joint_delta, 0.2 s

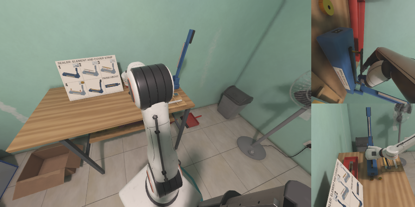R joints 20 14 106 -100 54 28, 569 -420 93, -33 -78 -53, 91 -42 4, 1, tips 21 50 176, 23 81 178, 9 64 90, -14 60 80, -31 59 72. Torso joints 344. Base. Camera 2 99 566, 54 -49 -68, -68 -73 0

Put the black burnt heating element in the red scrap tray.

R500486478533505449499t502518494i502485494m500501499r500501500l501500500 B500500500
